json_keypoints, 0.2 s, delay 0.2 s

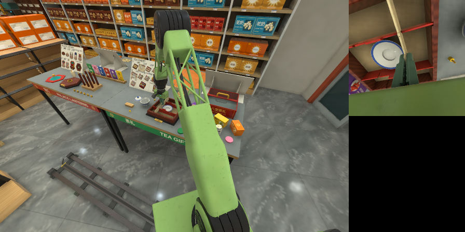R 892 30 49, 0 0 -100, 69 72 0, 3. Base. Head -16 43. Camera 19 172 746, 70 -20 -69, -28 -96 0
{"arm": {"points": [891.9, 29.9, 168.9, 884.5, 21.8, 48.9, 900.4, 38.3, 49.0]}, "base": [0.0, 0.0, 0.000], "head": [-0.280, 0.757]}

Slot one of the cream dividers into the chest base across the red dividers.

{"arm": {"points": [892.0, 30.0, 159.2, 885.7, 22.8, 39.2, 899.5, 37.2, 39.2]}}
